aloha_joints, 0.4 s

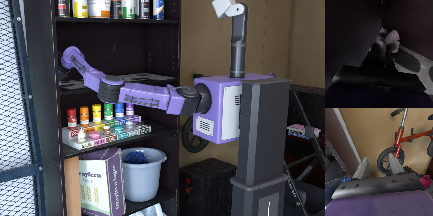R joints 93 51 43 139 -76 132 71, 459 -211 955, 99 -17 0, -17 -99 0, 55. L joints 115 70 82 70 45 68 15, 653 623 1177, 72 42 -55, 50 -86 0, 23. Torso joints 727. Base. Camera -1059 1059 1422, 83 -52 -22, -53 -85 0
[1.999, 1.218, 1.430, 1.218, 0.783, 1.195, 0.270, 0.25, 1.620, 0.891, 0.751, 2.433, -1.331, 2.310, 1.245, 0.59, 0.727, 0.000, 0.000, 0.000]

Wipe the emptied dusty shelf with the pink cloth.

[1.920, 0.978, 1.441, 0.834, 0.918, 1.079, 0.178, 0.16, 1.620, 0.891, 0.751, 2.433, -1.330, 2.310, 1.245, 0.59, 0.726, 0.000, 0.000, 0.001]
